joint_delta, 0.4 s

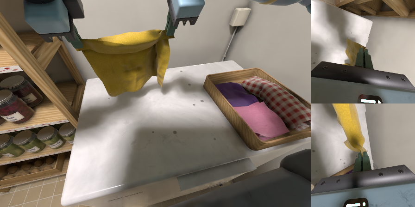R joints 143 35 -77 101 81 -99 -24, 565 -158 273, 54 -3 -84, 84 -1 54, 2. L joints 150 24 -87 97 -94 92 -18, 563 78 267, 54 2 -84, 84 -1 54, 2. Torso joints 342. Base. Camera 211 -21 391, 65 -18 -74, -26 -96 0

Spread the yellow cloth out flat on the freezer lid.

R503456464468484456515498 L495471481469500523498498 B500500500
